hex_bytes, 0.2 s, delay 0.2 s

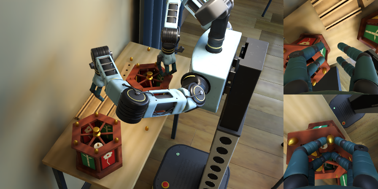R 141 1075 1161, 0 100 0, 51 0 -86, 12, tips 19 -15 130, 19 14 130, -19 6 128, -19 -6 128. L -140 1040 976, 0 100 0, 78 0 62, 28, tips 18 22 131, 19 -22 131, -19 -22 131, -19 22 131. Base. Camera 1285, 2 73 68, 100 -2 0

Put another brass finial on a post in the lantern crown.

7FD7FC82E800800800FF7800800800800800800800800800800800800800800800800800800C0F800800800800800800800800800800800800800800800
